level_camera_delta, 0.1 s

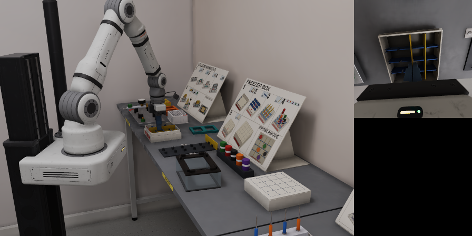R -99 516 1597, -1 100 0, 31 0 -95, 1. Base. Camera 1410, -1 28 96, 100 3 0

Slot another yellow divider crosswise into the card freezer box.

R500506499500500500499
